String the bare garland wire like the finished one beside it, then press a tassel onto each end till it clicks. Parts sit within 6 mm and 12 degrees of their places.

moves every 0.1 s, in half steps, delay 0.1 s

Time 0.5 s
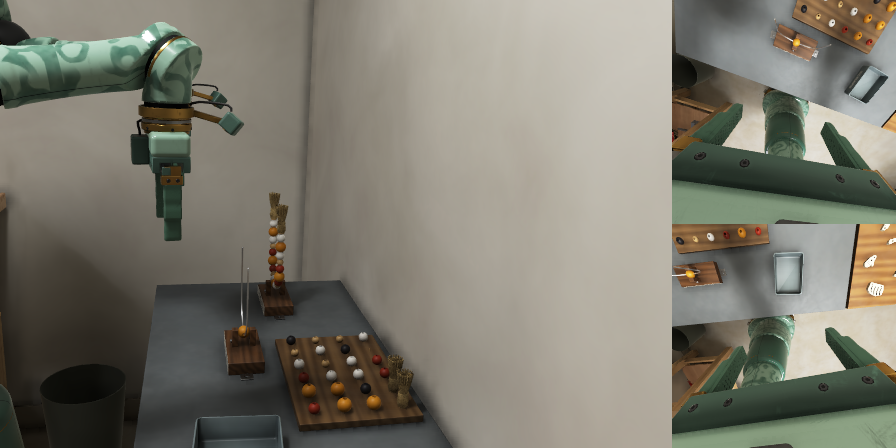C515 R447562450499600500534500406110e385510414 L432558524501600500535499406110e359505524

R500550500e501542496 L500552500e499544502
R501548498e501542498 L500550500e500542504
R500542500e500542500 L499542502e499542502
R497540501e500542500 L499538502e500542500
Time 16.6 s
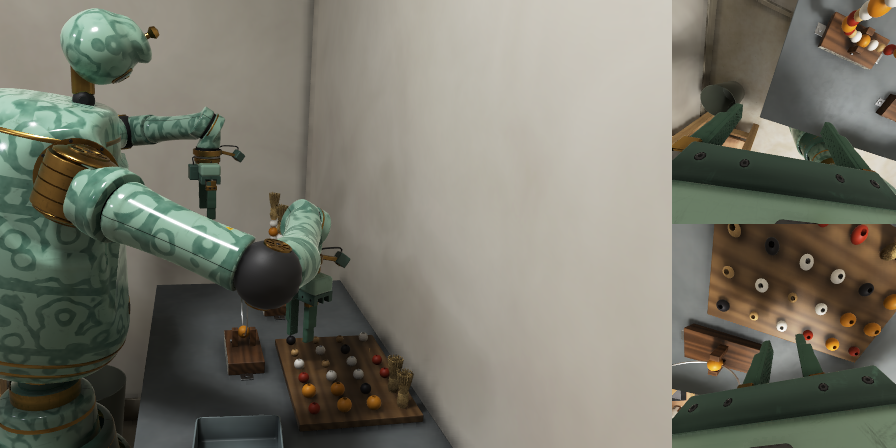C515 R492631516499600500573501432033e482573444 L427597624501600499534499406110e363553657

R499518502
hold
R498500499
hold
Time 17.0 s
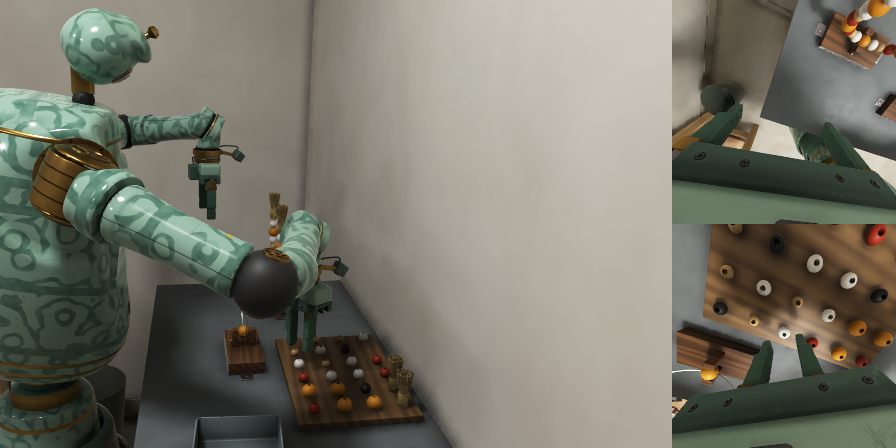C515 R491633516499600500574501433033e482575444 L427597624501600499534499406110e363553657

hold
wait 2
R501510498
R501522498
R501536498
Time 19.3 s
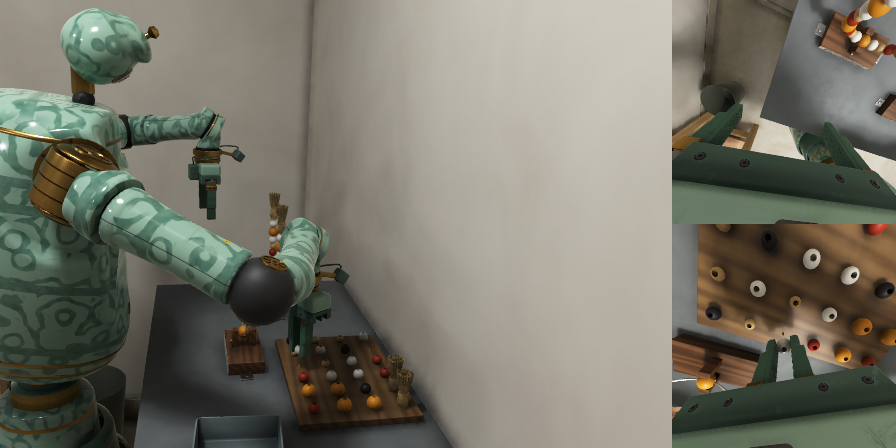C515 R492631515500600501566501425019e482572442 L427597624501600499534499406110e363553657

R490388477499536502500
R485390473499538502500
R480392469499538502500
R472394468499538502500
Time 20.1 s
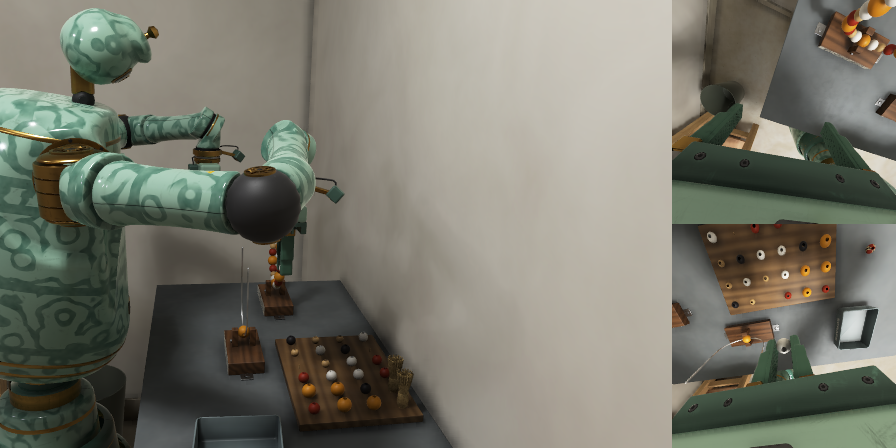C515 R481589504500600501524501403019e481541432 L427597624501600499534499406110e363553657

R474486496
R487496499
R496498500
hold
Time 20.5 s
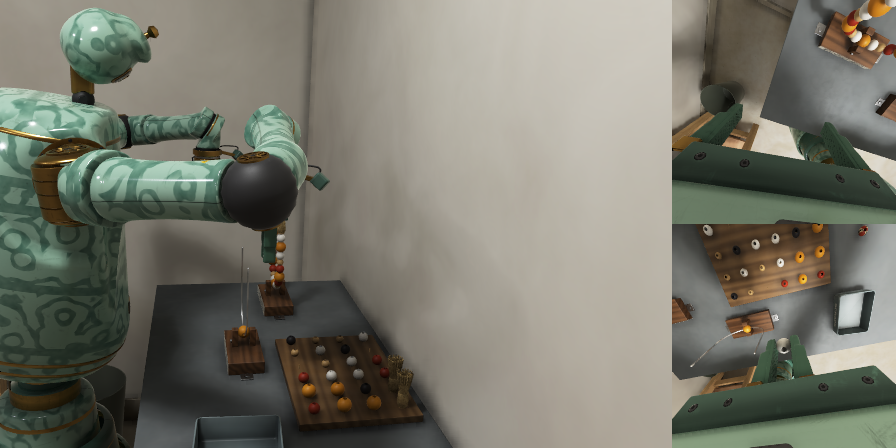C515 R477586504499600500522501402019e481540432 L427597624501600499534499406110e363553657

hold
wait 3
R488500515
R475500531
R462506550501500498500
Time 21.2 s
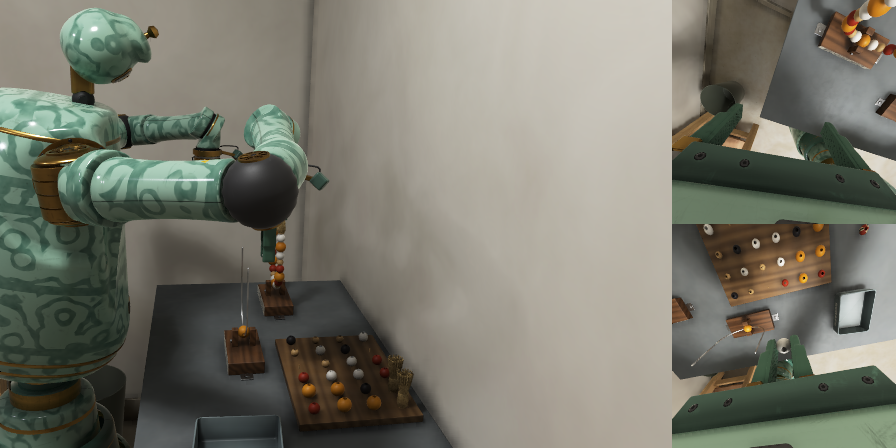C515 R475586506499600500522501402019e482539435 L427597624501600499534499406110e363553657

R455512558
R463518548500500500500
R476518529
R489512513
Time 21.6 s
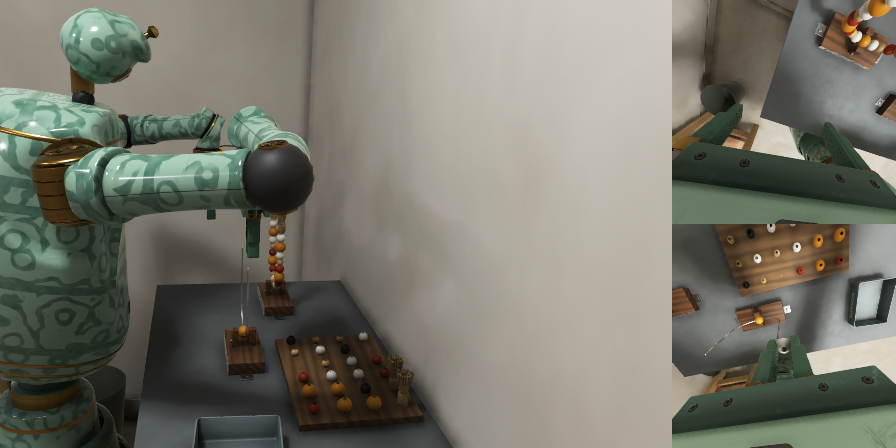C515 R467589516499600500522500402019e486539447 L427597624501600499534499406110e363553657

hold
hold
hold
hold
hold
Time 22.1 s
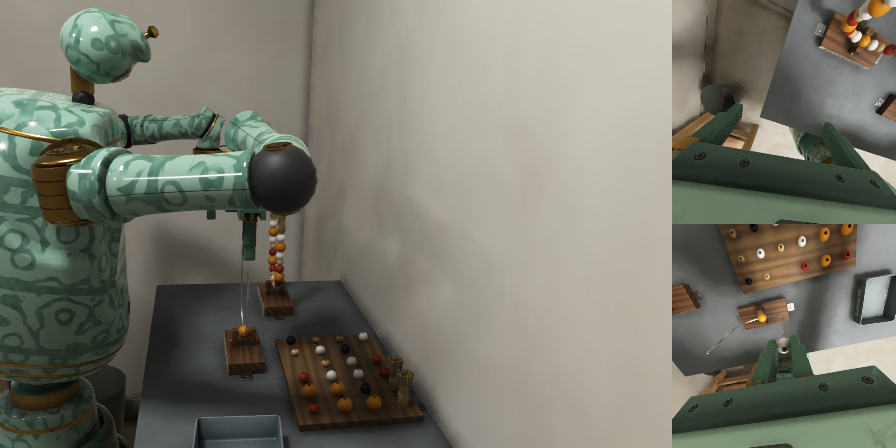C515 R467590517499600500522500402019e486539447 L427597624501600499534499406110e363553657

hold
R498502499
R498506499
R498510499498498499500
R500512500
R500512500500500500500
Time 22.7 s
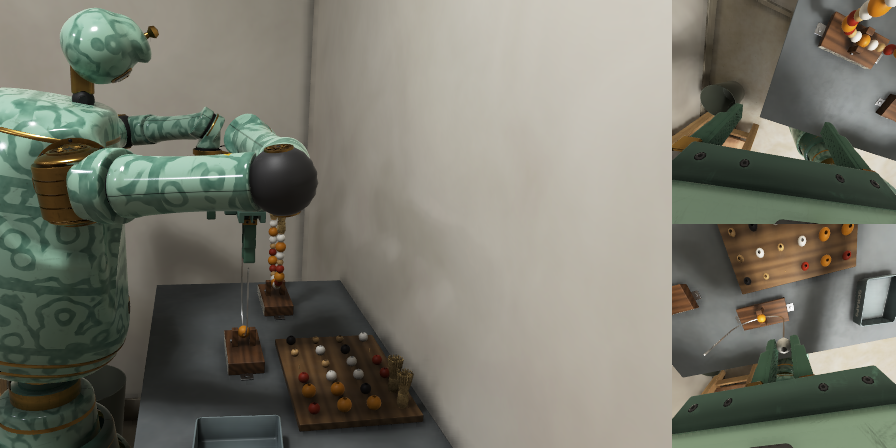C515 R466592517499600499523499403019e486540448 L427597624501600499534499406110e363553657

R498510499e502518501
R499510497e501516496
R500512500
R500512500
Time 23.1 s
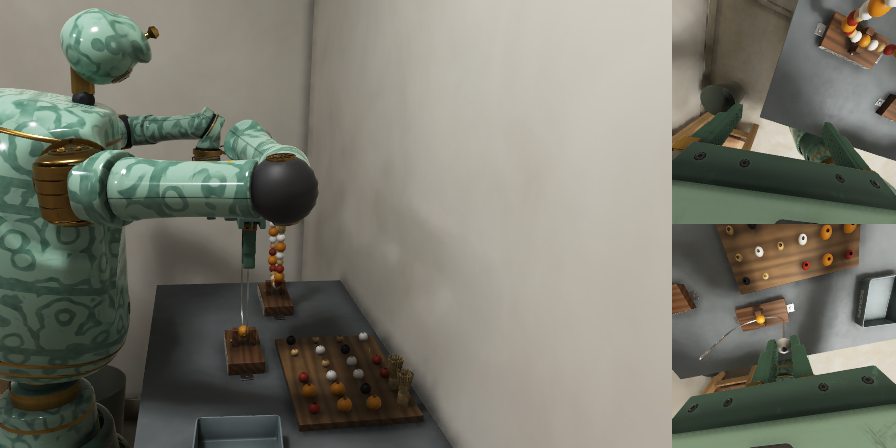C515 R466595517499600500522500403019e487543447 L427597624501600499534499406110e363553657

R498510499
R498508499
hold
hold
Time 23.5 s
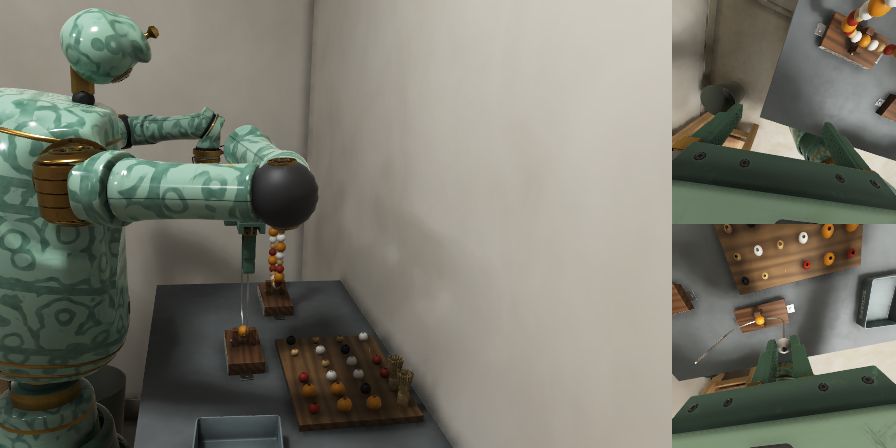C515 R466597517499600500522500403019e487544447 L427597624501600499534499406110e363553657

hold
hold
R501514498
R501528498
R500542500
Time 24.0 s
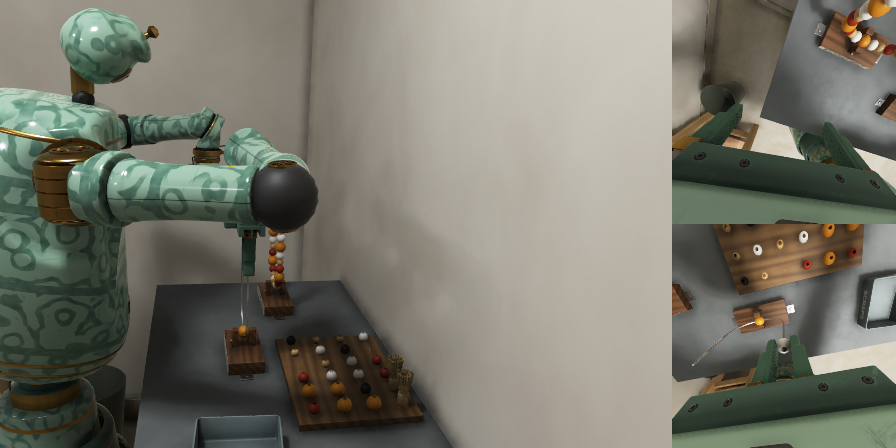C515 R466600517499600500522500403019e487546447 L427597624501600499534499406110e363553657

R500546500
R498544499
R498534499
R500522500
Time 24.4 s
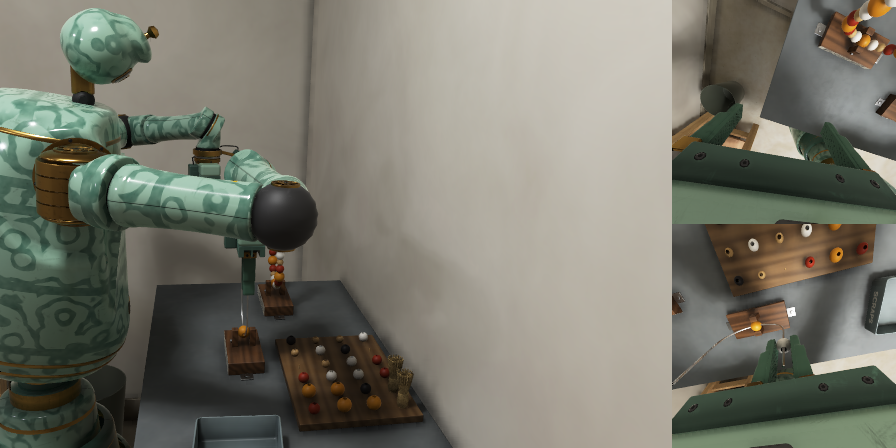C515 R466609517499600500522500403019e487553447 L427597624501600499534499406110e363553657

R500512500500500500513
hold
hold
hold
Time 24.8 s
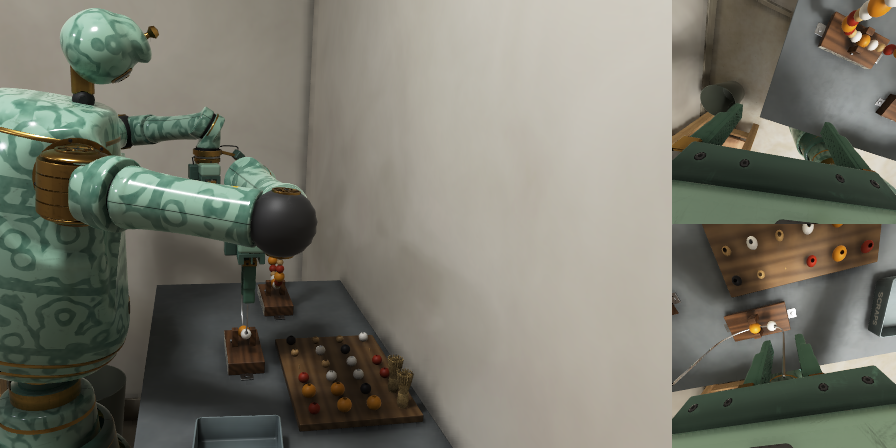C515 R466610517499600500522500403032e487554447 L427597624501600499534499406110e363553657

R498496499
R498482499e500494500
R500464500501500498497
R500438500500502500500
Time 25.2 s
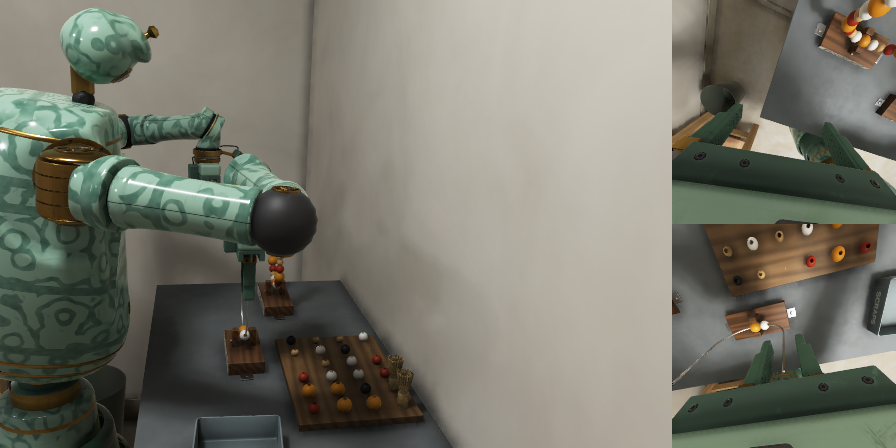C515 R466607517500600500522500403029e487552447 L427597624501600499534499406110e363553657

R500418500500504500500
R505420504500506500500
R516442508500508500500
R534480517499508502500e502494511
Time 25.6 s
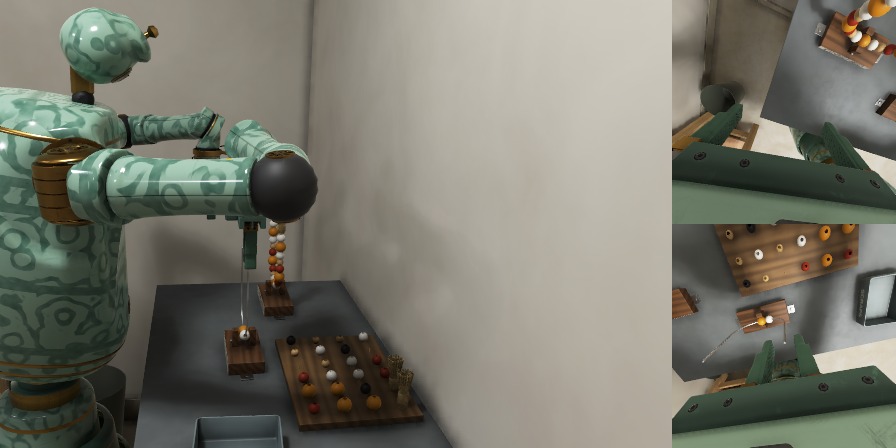C515 R468591518500600500518500402029e486540448 L427597624501600499534499406110e363553657

R552518526500508500500e507524515
R560554529500508500500e509550521
R560578529500508500500
R552592526501508498500
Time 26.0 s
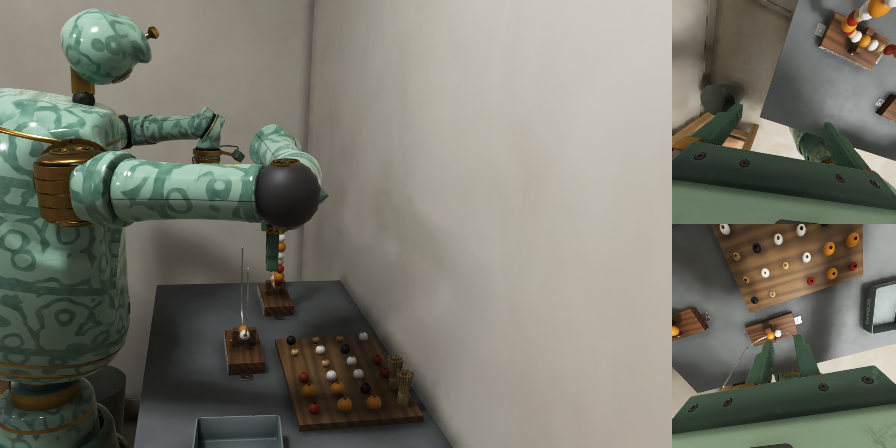C515 R480601524499600499512500401029e488548452 L427597624501600499534499406110e363553657

R543600523501508498500
R534606517501508498500
R527606512501506498500
R518598509501504498500e486572508
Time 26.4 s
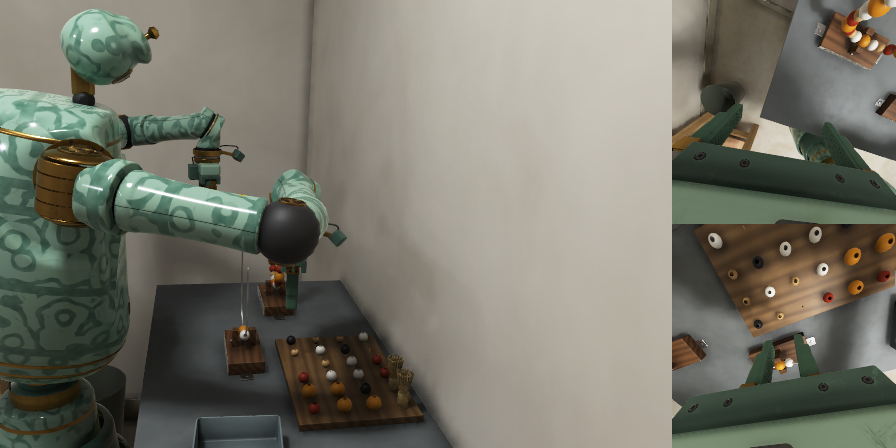C515 R488622528499600499507499400029e487563456 L427597624501600499534499406110e363553657

R509586504501504498500
R504564501
R500542500
R500518500
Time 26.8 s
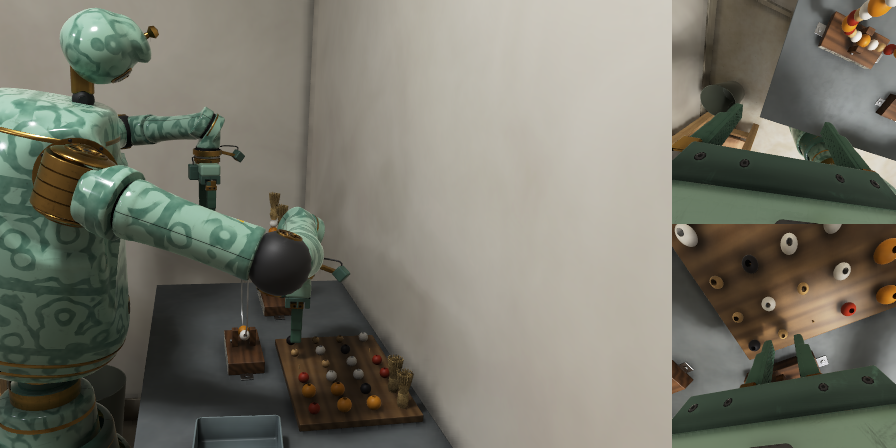C515 R489636528499600499505499400029e485572457 L427597624501600499534499406110e363553657

R498506499
hold
hold
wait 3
R500512500
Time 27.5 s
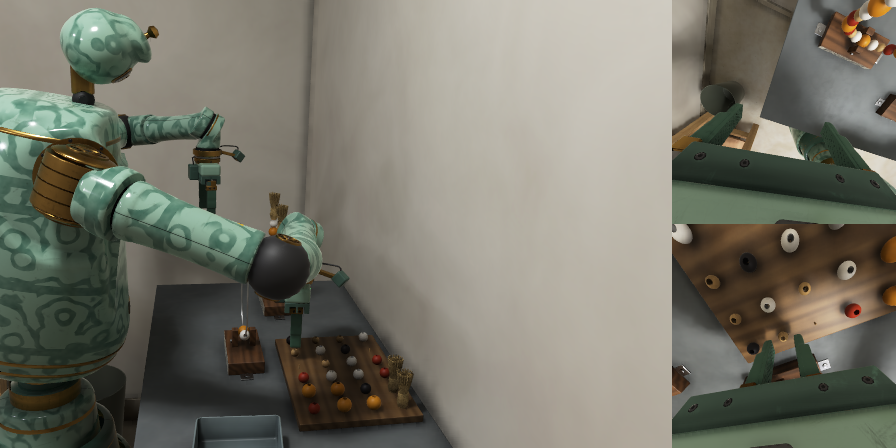C515 R489637528500600500505500400029e485573457 L427597624501600499534499406110e363553657

R500526500
R498530499
R498526499
R500516500
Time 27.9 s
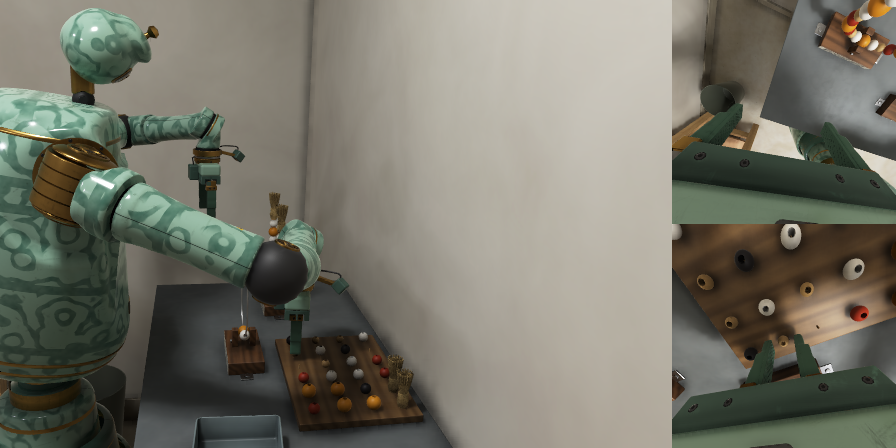C515 R489642528500600499505499400029e484576457 L427597624501600499534499406110e363553657

R500508500
hold
hold
R498500499500500500471
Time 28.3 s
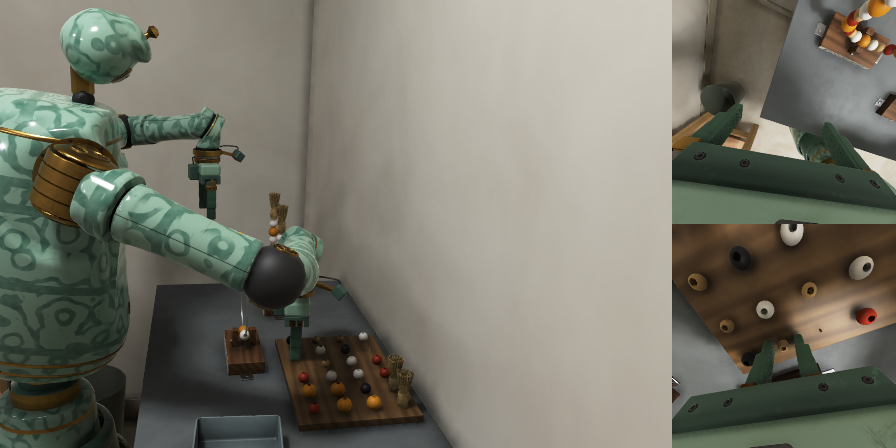C515 R489644528500600500505500400029e484577457 L427597624501600499534499406110e363553657

hold
hold
R500498500
R500496500
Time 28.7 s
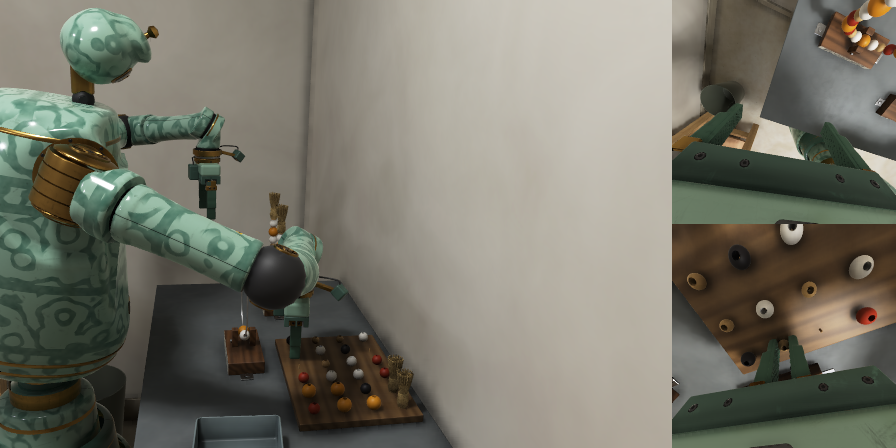C515 R489644528499600499505500400015e484577457 L427597624501600499534499406110e363553657

R500482500
R498464499501498498500
R496434499500496500500
R491410496500494500500
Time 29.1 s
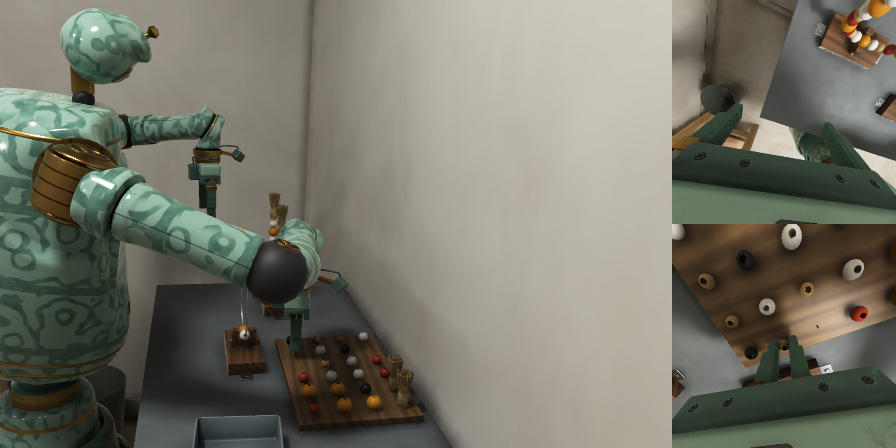C515 R489636528500600500506500400015e485572456 L427597624501600499534499406110e363553657

R486398492500492500500
R479394488499492502500
R471392485499492502500
R464394482499490502500e506432485
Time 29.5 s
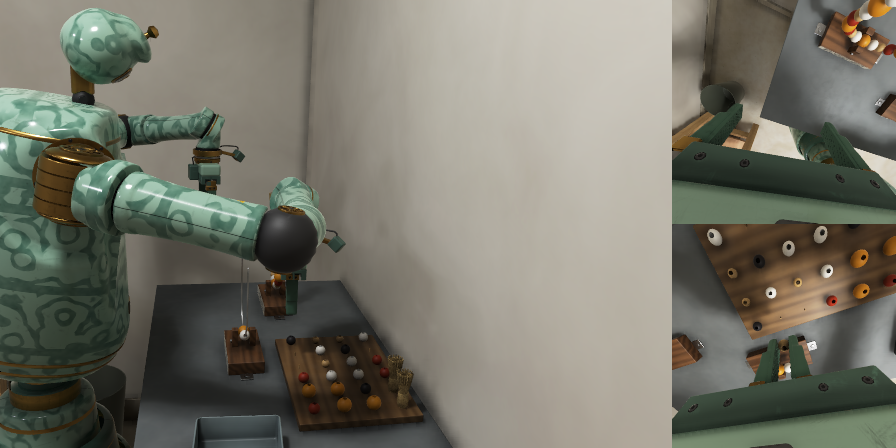C515 R485614526500600500512500401015e488558453 L427597624501600499534499406110e363553657

R457398477499490502500e501434485
R453404476499492502500
R446414473497492501500
R443430470497492501500
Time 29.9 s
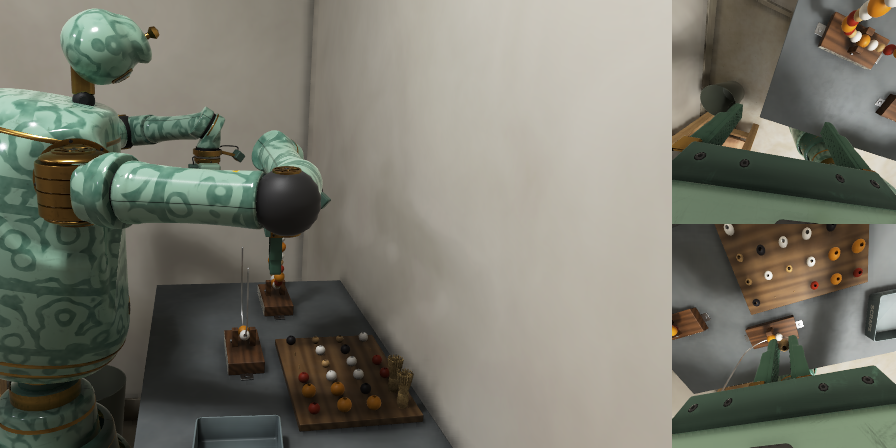C515 R475594521500600500519500402015e487544450 L427597624501600499534499406110e363553657

R450460473499492502500
R459490478
R475514488
R489522496
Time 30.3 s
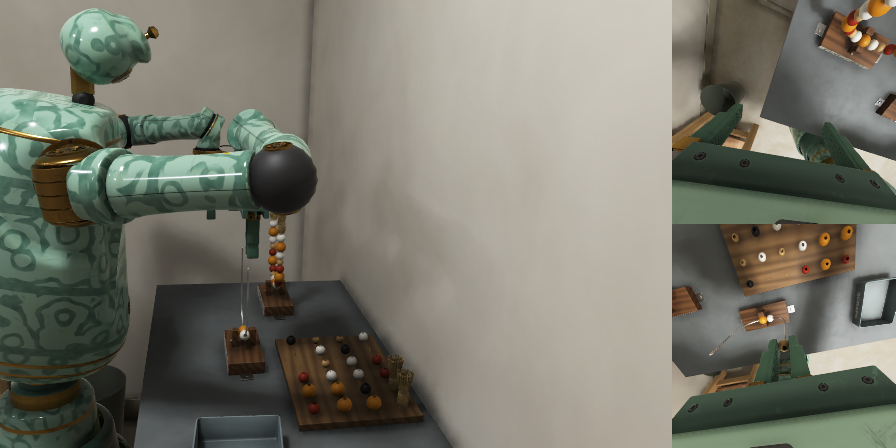C515 R467591517500600500522500402015e486539447 L427597624501600499534499406110e363553657

R496516499
R498506499
hold
hold
R500502500
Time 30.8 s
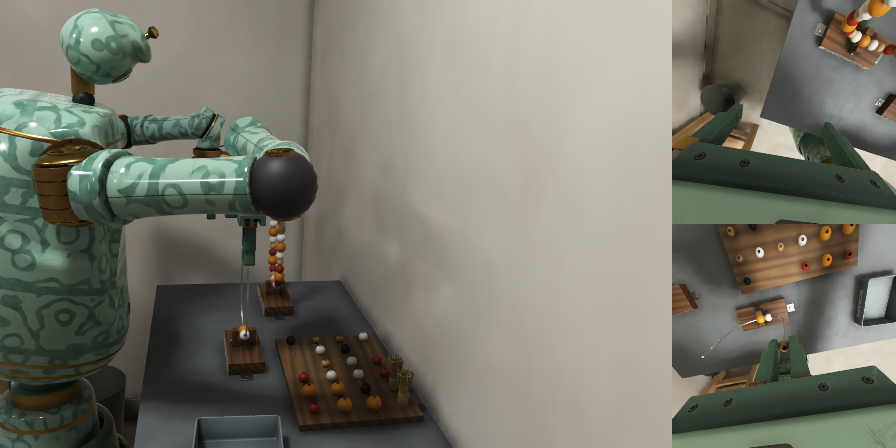C515 R467593517499600500522500402015e486541447 L427597624501600499534499406110e363553657

R500506500
R498510499
R498512499500498500500e502516501
R498512499e502516501
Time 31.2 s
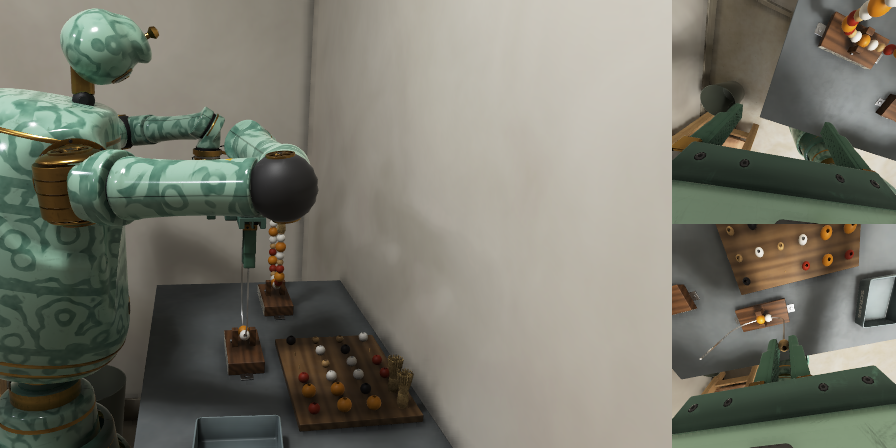C515 R466595517499600500523500403015e487543447 L427597624501600499534499406110e363553657

R500510500e501514503
R500508500e500508500
hold
hold
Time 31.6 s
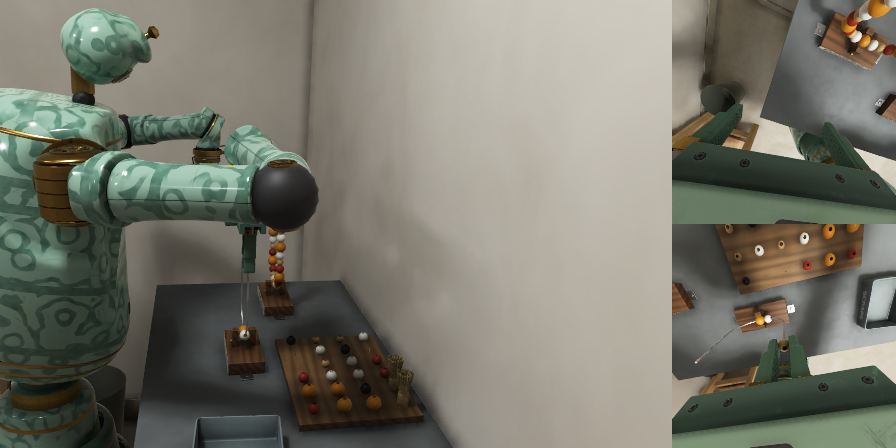C515 R466597517499600500523500403015e487545447 L427597624501600499534499406110e363553657

hold
R500512500
R500526500
R498540499
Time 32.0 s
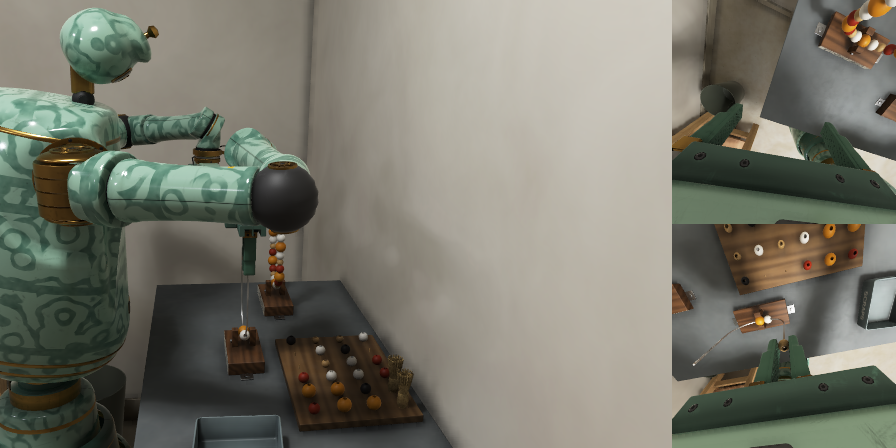C515 R467599517499600500523500403015e487547447 L427597624501600499534499406110e363553657

R498546499501500498500
R500542500
R501532498
R501520498
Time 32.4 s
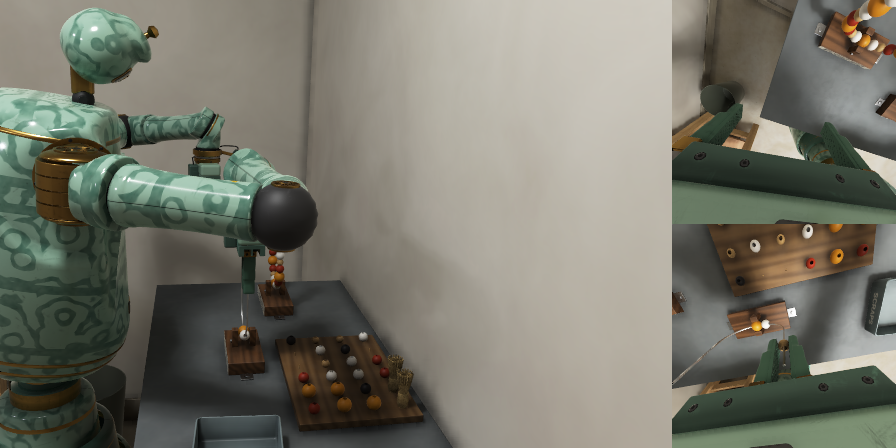C515 R467608517500600500523500403015e487553447 L427597624501600499534499406110e363553657

R498512499500502500513
hold
R498500499500500500500
hold
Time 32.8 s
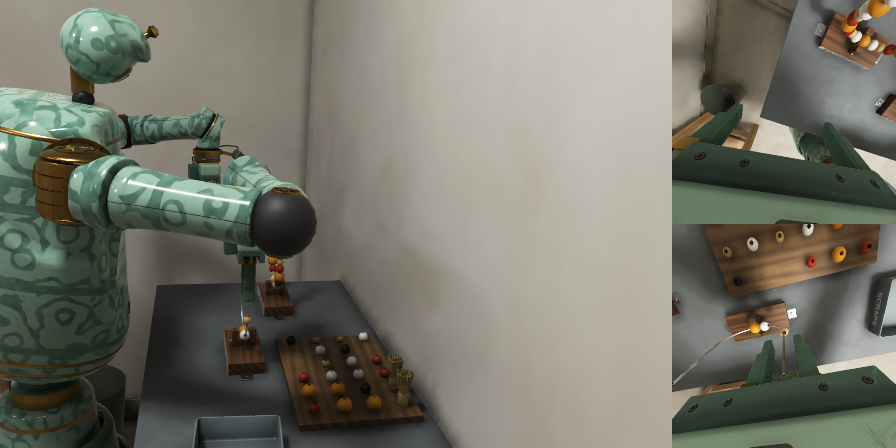C515 R466610517500600500522500403028e487554447 L427597624501600499534499406110e363553657

R500496500500500500505
R500482500
R500462500
R498436499e501458503
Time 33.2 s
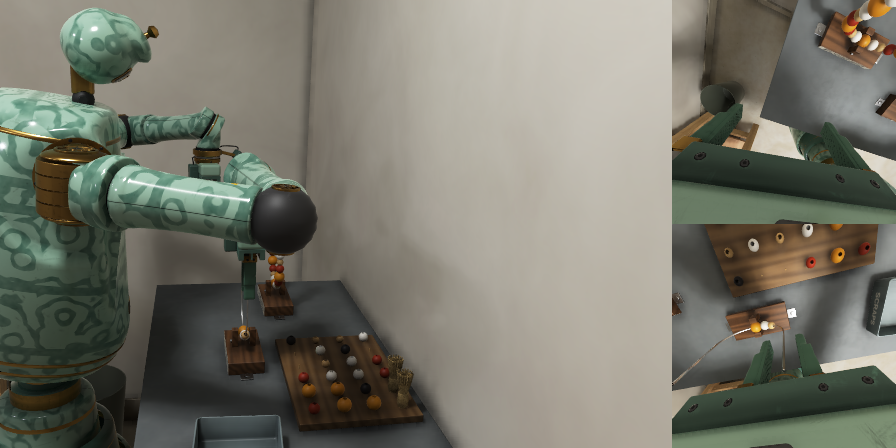C515 R467606517500600500522500403033e487551447 L427597624501600499534499406110e363553657

R500418500
R510424495
R524446488
R546486475
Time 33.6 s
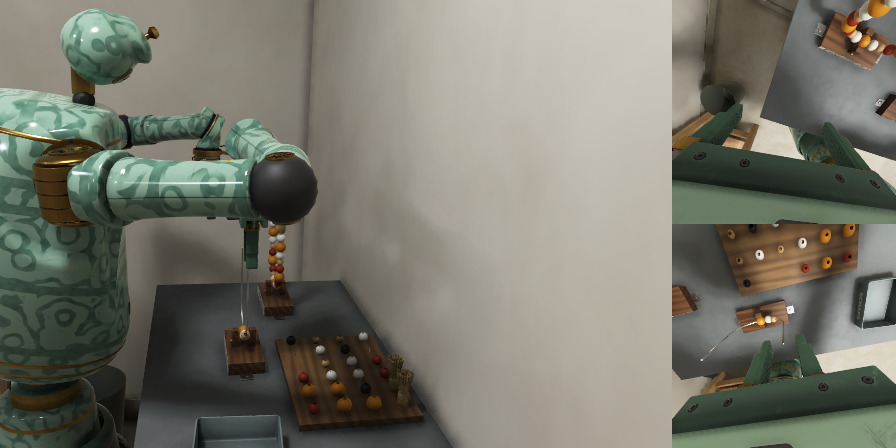C515 R469591516500600500523500403033e486541445 L427597624501600499534499406110e363553657

R565522465
R572554463
R571574465
R561588469e486574469
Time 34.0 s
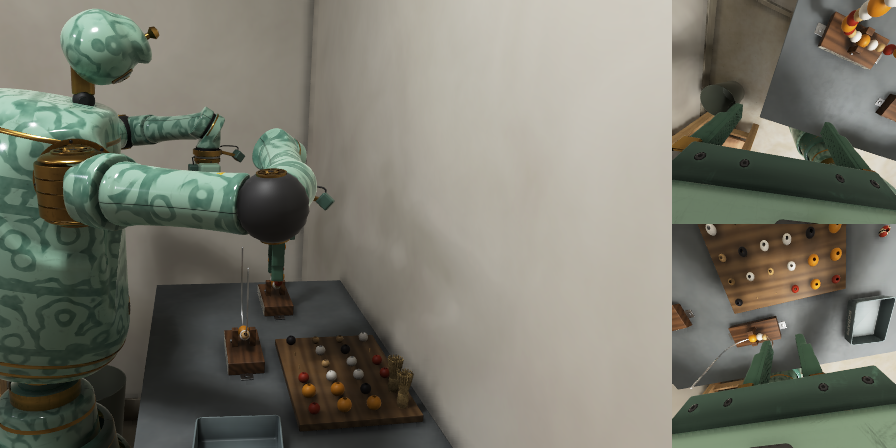C515 R483601509499600500523500403033e483550436 L427597624501600499534499406110e363553657

R553596473
R543602478
R534604483
R521600489
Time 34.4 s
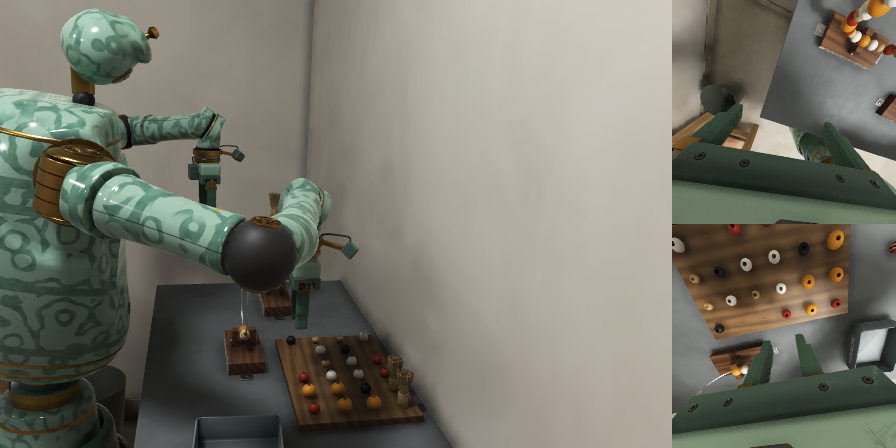C515 R493622504499600500522500403033e480564433 L427597624501600499534499406110e363553657

R513588494
R505564498
R503542499
R500520500
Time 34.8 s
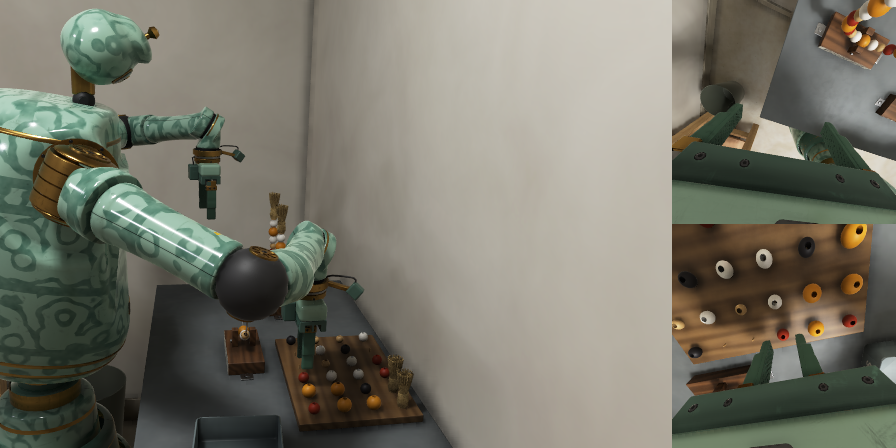C515 R495636503499600500522500403033e478572433 L427597624501600499534499406110e363553657

hold
hold
hold
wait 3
R498512499
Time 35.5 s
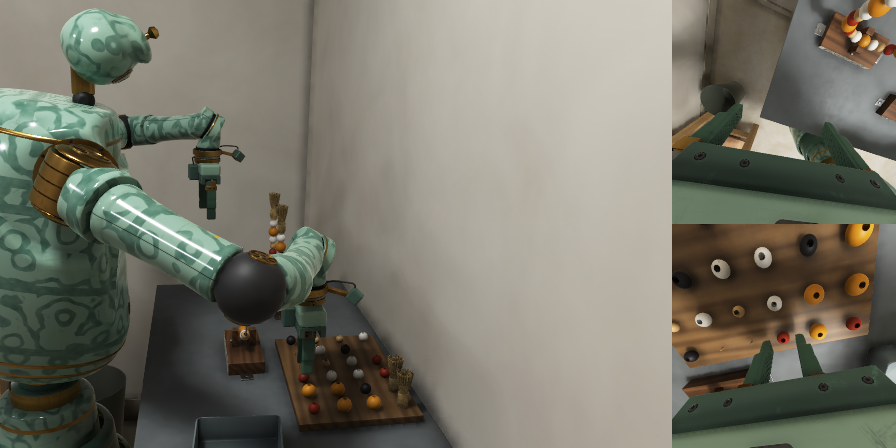C515 R495637503500600500522500403033e478572433 L427597624501600499534499406110e363553657

R498526499
R498530499
R497526501
R499516502
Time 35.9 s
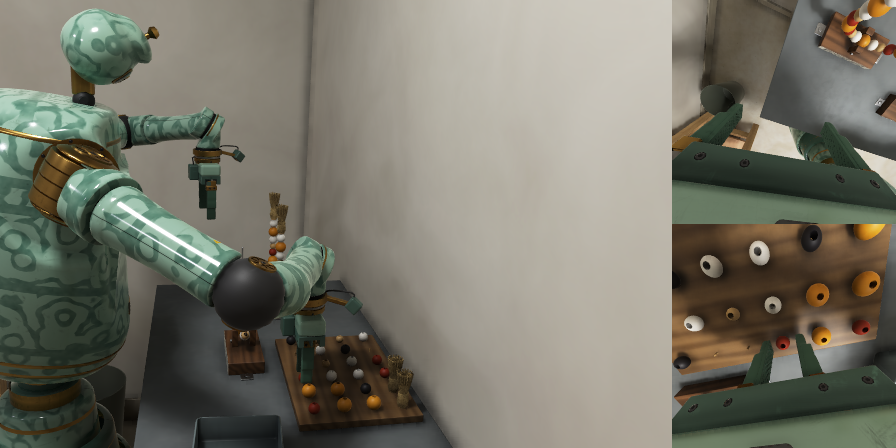C515 R494643503500600500522500403033e477575434 L427597624501600499534499406110e363553657

R500508500
hold
hold
hold
R500498500500500500467
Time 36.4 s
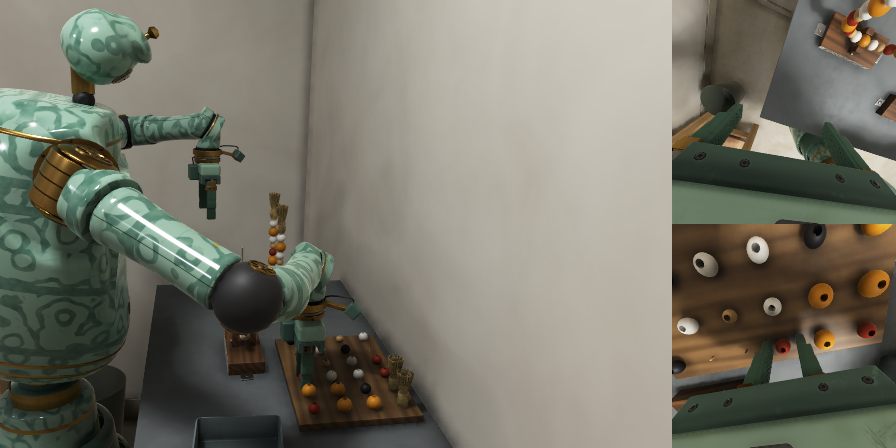C515 R495644503500600500522500403033e477576434 L427597624501600499534499406110e363553657

hold
hold
hold
R498490499
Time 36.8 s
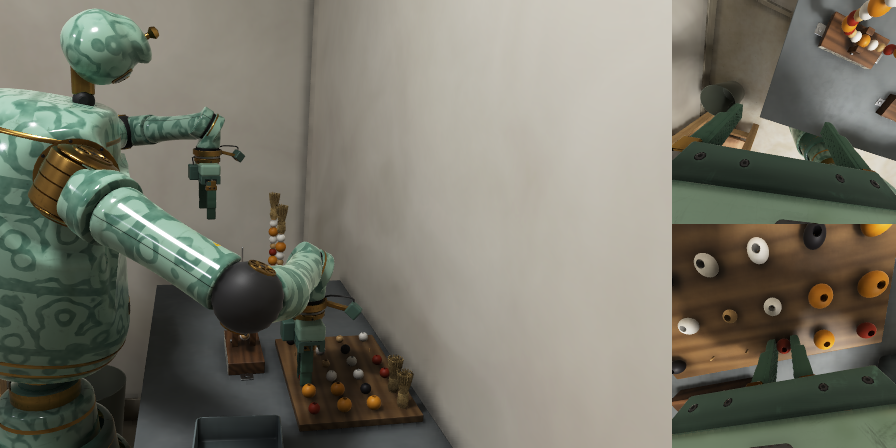C515 R495644503500600500522500403019e477576434 L427597624501600499534499406110e363553657

R498474499
R497448501
R492418503
R485400507
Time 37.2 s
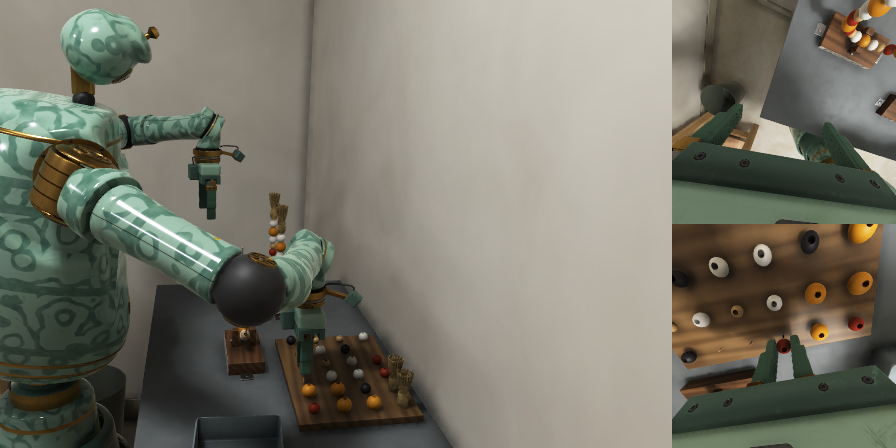C515 R494633503500600500523500403019e479570433 L427597624501600499534499406110e363553657

R477392510
R469392514
R461394519
R450398524
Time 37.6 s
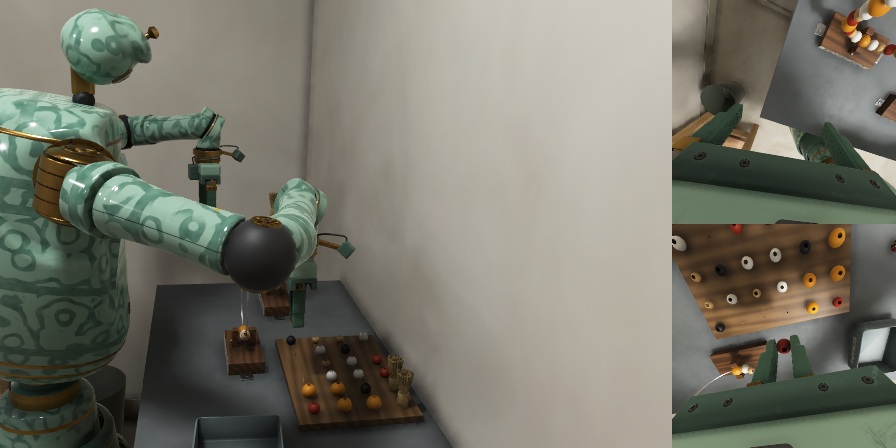C515 R488611506500600500523500403019e482557434 L427597624501600499534499406110e363553657

R443404526
R437412530
R432422532e512440541
R434444533
